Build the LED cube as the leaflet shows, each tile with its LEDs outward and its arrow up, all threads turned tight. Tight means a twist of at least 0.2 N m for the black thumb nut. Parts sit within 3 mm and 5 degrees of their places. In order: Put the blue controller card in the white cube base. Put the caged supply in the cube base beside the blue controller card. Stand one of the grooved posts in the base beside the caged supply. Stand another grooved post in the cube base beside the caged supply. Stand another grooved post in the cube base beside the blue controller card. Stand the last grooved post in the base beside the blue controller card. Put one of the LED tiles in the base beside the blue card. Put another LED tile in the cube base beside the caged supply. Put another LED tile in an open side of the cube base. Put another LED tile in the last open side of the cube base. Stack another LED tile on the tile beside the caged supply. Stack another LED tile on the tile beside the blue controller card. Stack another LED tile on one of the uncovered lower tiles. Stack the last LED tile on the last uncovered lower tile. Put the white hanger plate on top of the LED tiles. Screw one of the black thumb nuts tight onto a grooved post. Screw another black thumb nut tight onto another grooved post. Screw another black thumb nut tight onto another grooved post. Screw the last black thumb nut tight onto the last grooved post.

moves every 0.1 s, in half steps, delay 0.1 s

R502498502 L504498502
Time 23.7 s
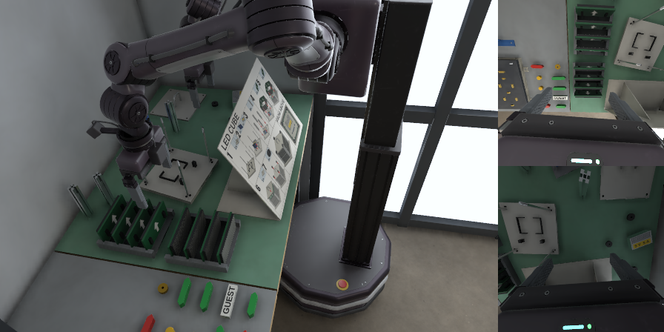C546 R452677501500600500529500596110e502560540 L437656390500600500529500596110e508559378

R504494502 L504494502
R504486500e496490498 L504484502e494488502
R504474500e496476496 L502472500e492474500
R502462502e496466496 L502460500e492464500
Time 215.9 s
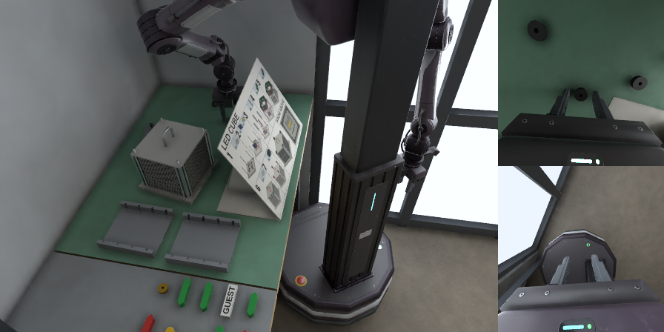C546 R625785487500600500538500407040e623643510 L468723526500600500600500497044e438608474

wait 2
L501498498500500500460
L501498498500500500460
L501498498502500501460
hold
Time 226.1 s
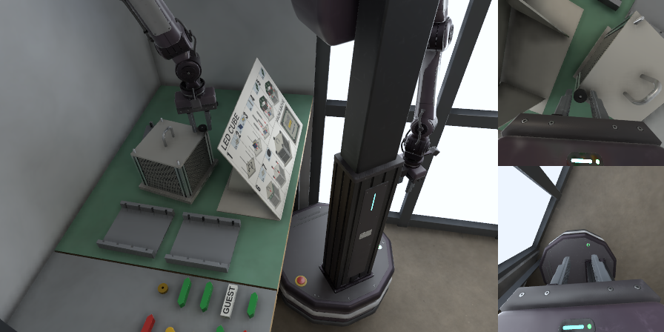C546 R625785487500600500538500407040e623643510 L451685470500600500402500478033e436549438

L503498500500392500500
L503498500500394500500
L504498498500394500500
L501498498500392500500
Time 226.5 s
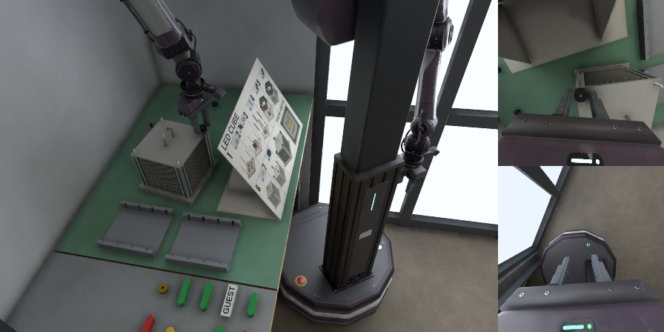C546 R625785487500600500538500407040e623643510 L452685471500600500450500413033e436550436

L501500498500392500500
L502500501499392502500e503508487
L503498500499392502500
L503498500500394500500
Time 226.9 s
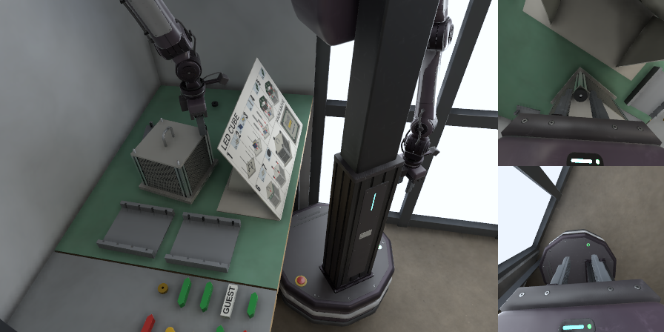C546 R625785487500600500538500407040e623643510 L451685470500600500530500405033e437551435

L503498500500394500500
L503498500500392500500
L504498498500392500500
L503498500500392500500
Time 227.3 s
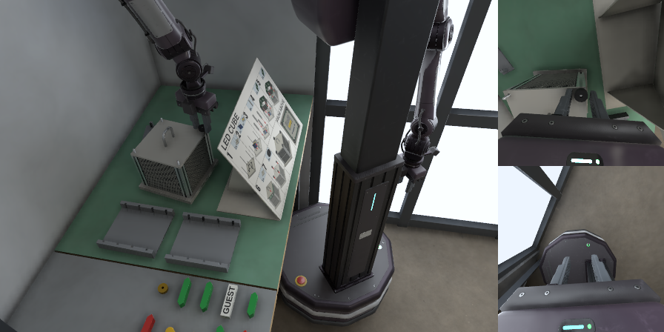C546 R625785487500600500538500407040e623643511 L452685470500600500591500458033e438551433

L503500500500392500500
L503500500500394500500
L502498501500394500500
L501498498500392500500
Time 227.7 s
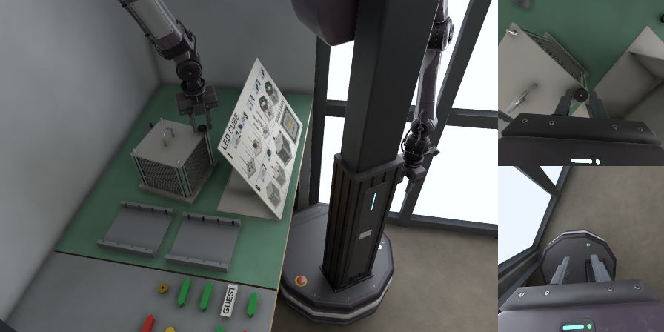C546 R625785487500600500538500407040e623643511 L452685471500600500592500538033e438552432

L501498498500392500500e506506487
L503498500500394500500
L502498501500400500500
L503500500500438500500
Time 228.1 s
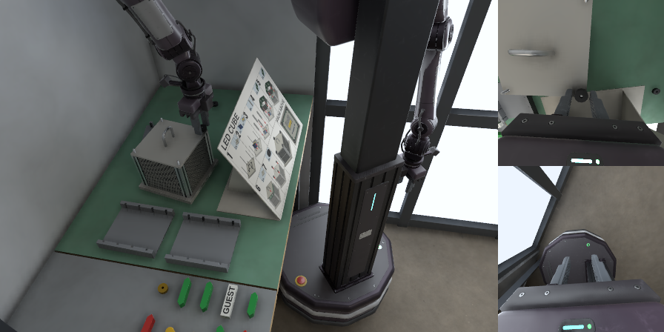C546 R625785487500600500538500407040e623643511 L451685470500600500535500594033e439553430

L503500500500480500500
hold
hold
L503498500500500500467
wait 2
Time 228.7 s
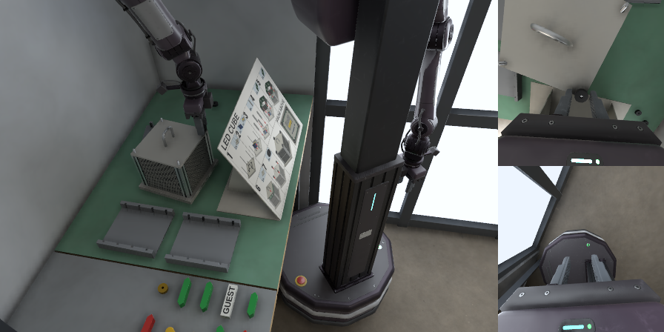C546 R625785487500600500538500407040e623643511 L452685471500600500508500600033e439553430

hold
hold
hold
L501498498500524500500
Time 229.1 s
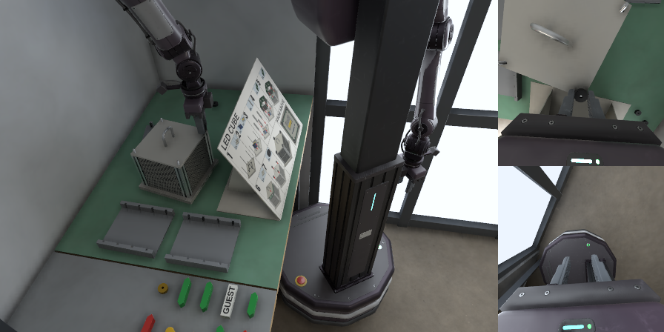C546 R625785487500600500538500407040e623643511 L452685471500600500508500600024e439553430

L501498498500568500500
L501498498499598502500
L501498498500608503500
L501498498502608501500
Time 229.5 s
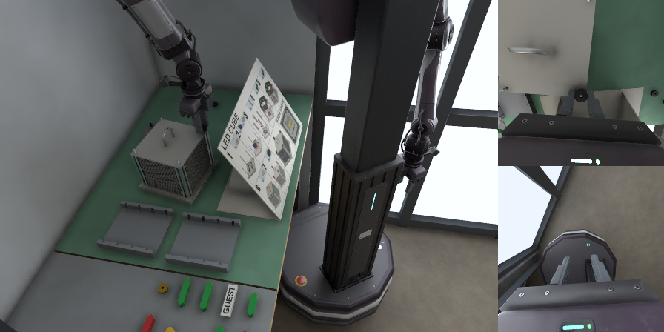C546 R625785487500600500538500407040e623643511 L452685471500600500550500587024e439553431

L501498498500606500500
L501498498500606500500
L501498498500608500500
L501498498500608500500
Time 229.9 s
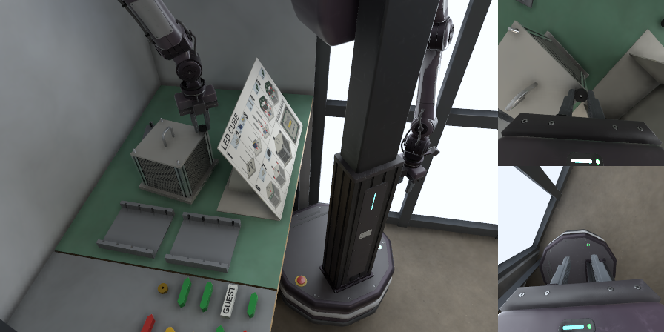C546 R625785487500600500538500407040e623643511 L452685471500600500598500522024e438552433

L501498498500608500500e500500500
L501498498500608500500
L503498500502608501500
L503498500502608501500
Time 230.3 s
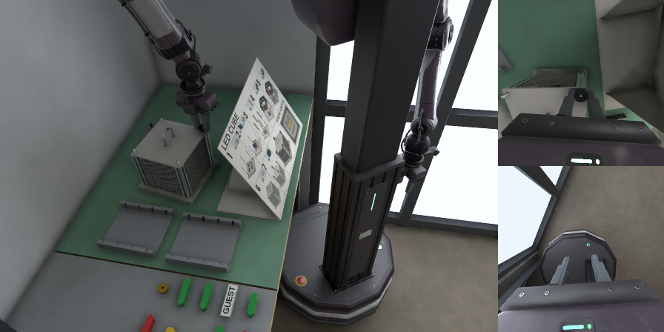C546 R625785487500600500538500407040e623643511 L452685471501600500582499443024e438551433

L503498500500606500500
L503498500500606500500
L503498500502608501500
L504498498500608500500
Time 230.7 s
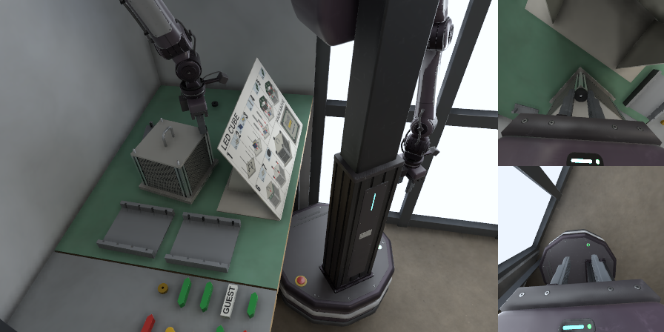C546 R625785487500600500538500407040e623643510 L451685471501600500514500401023e437551435

L504498498500608500500
L504498498502608501500
L504498498502608501500
L504498498500608500500e500500500
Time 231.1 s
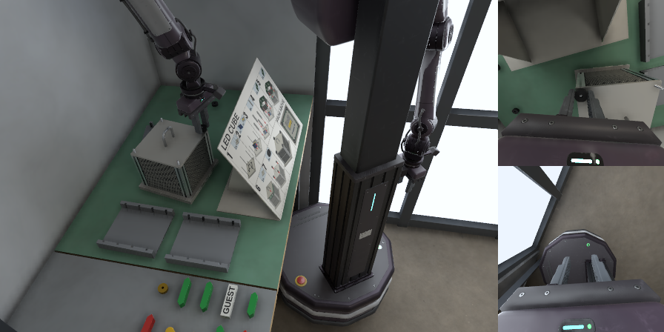C546 R624785487500600500538500407040e623643510 L451685471500600500436500423023e436550437

L503498497500606500500
L503498497500606500500
L503498497500608500500
L503498497500608500500
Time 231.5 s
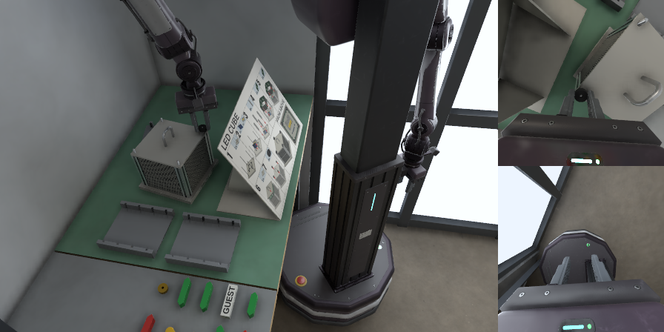C546 R625785487500600500538500407040e623643511 L452685471500600500400500494023e436549438

L503498497500608500500
L501498498500608500500
L501498498500608500500
L501498498500582500500
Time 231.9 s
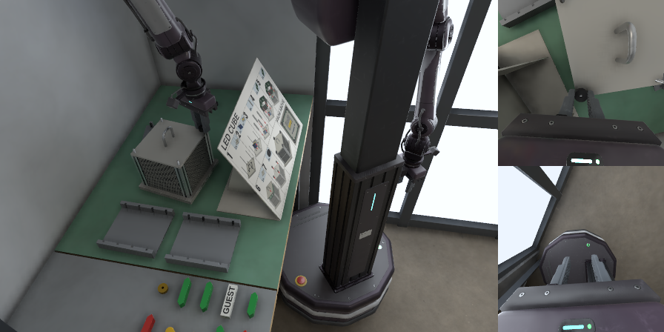C546 R625785487500600500538500407040e623643511 L452686471500600500429500570023e435548440

L501498498500538500500
hold
hold
L501498498500500500510
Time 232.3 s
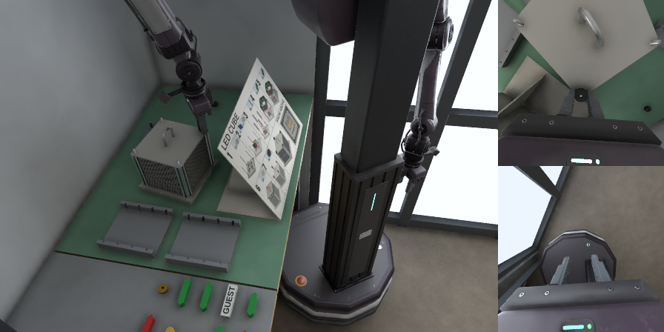C546 R625785487500600500538500407040e623643511 L452686471500600500460500591023e435548441

hold
hold
hold
L503500500500492500500
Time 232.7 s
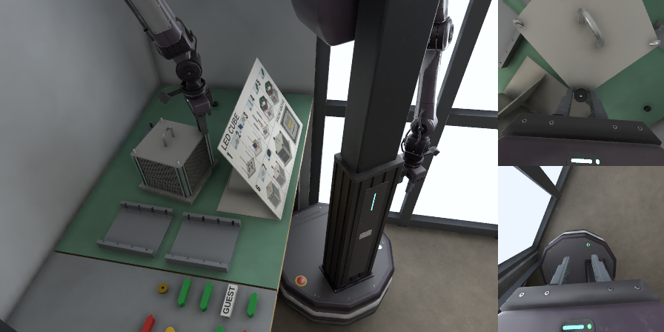C546 R625785487500600500538500407040e623643511 L452685471500600500460500592033e435548441

L503500500500454500500
L503498500500414500500
L503498500500396500500
L503498500498392499500
